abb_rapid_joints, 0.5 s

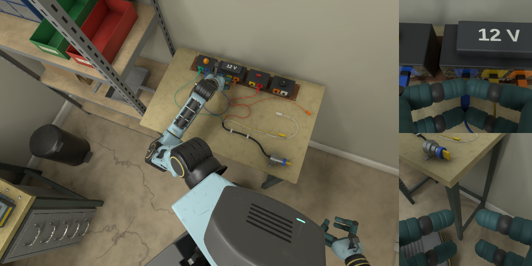R joints -57 63 22 140 94 -35 35, 316 -165 81, 35 74 -57, 91 -42 0, 18, tips 19 -17 109, 19 17 109, -19 17 109, -19 -17 109. L joints -28 27 34 119 24 -62 110, 400 536 40, 59 36 -72, 52 -86 0, 0, tips 19 6 106, 19 -6 105, -19 -8 109, -19 8 109. Torso joints 680. Base. Camera 73 74 983, 9 32 -94, 79 -61 -13
T_ROB_R: MoveAbsJ [-57.2,63.1,21.7,140.4,93.8,-35.1,35.2], vmax, fine, tool0;
T_ROB_R: g_MoveTo 18.2;
T_ROB_R: Set_thumb [18.6,-17.4,109.0];
T_ROB_R: Set_index [18.6,17.1,109.0];
T_ROB_R: Set_middle [-18.6,17.4,109.5];
T_ROB_R: Set_ring [-18.6,-16.9,109.0];
T_ROB_L: MoveAbsJ [-27.9,26.9,34.1,119.4,23.6,-62.5,110.2], vmax, fine, tool0;
T_ROB_L: g_MoveTo 0.0;
T_ROB_L: Set_thumb [18.6,6.3,105.7];
T_ROB_L: Set_index [18.6,-5.6,105.0];
T_ROB_L: Set_middle [-18.6,-8.1,109.1];
T_ROB_L: Set_ring [-18.6,7.5,109.1];
Set_torso [679.7];
Set_base [0.0,0.0,0.0];

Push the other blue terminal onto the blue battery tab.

T_ROB_R: Set_thumb [18.6,-17.3,109.1];
T_ROB_R: Set_index [18.6,17.0,109.1];
T_ROB_R: Set_middle [-18.6,16.8,109.4];
T_ROB_R: Set_ring [-18.6,-16.9,108.9];
T_ROB_L: MoveAbsJ [-29.2,23.0,33.8,119.7,19.4,-53.7,109.7], vmax, fine, tool0;
T_ROB_L: Set_thumb [18.6,-3.0,97.3];
T_ROB_L: Set_index [18.6,7.6,91.6];
T_ROB_L: Set_middle [-18.6,10.2,91.0];
T_ROB_L: Set_ring [-18.6,-10.4,90.9];
Set_base [0.1,0.1,0.0];
